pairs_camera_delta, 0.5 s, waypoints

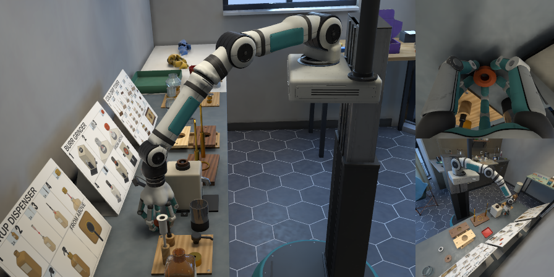R -155 272 1423, 4 90 43, 100 0 -8, 46, tips 0 -30 147, 30 -9 147, 18 25 147, -18 26 147, -29 -10 146. Base. Camera 864, -4 -90 -43

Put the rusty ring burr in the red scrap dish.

position x=+0 y=-14 z=-7 rotation rx=-0.2 ry=-0.1 rz=+0.1 grip=+9 thumb thumb_x=+0 thumb_y=-5 thumb_z=+0 index index_x=+5 index_y=-1 index_z=+0 middle middle_x=+2 middle_y=+4 middle_z=+0 ring ring_x=-3 ring_y=+3 ring_z=+0 little little_x=-5 little_y=-2 little_z=+0 | base forward=+0 left=+0 turn_left=+0.0
